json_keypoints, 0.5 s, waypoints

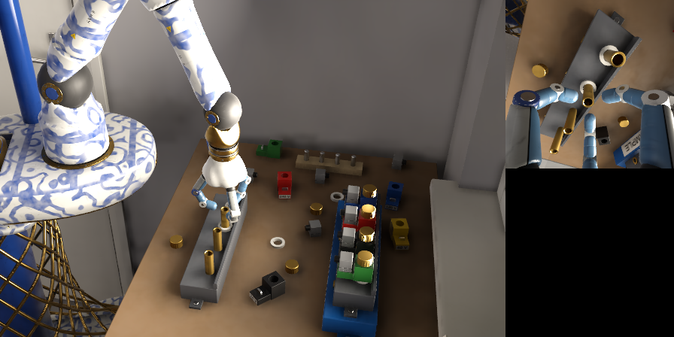R 376 -174 907, 0 3 -100, 95 -31 -1, 39, tips 0 -27 132, 24 14 132, -24 14 133. Base. Camera 299 -1220 1758, 10 81 -58, 99 -13 0
{"arm": {"points": [375.2, -178.1, 1027.2, 347.4, -165.3, 907.5, 404.0, -183.6, 907.1], "thumb": [0.0, -27.4, 132.5], "index": [23.6, 13.8, 132.3], "middle": [-24.5, 14.4, 132.6]}, "base": [0.0, 0.0, 0.000]}

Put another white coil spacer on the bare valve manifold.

{"arm": {"points": [555.1, -100.5, 1009.8, 526.7, -104.8, 889.6, 585.4, -93.9, 890.1], "thumb": [0.0, -27.6, 132.5], "index": [23.7, 13.9, 132.2], "middle": [-24.9, 14.8, 132.5]}, "base": [0.1, 0.2, 0.000]}
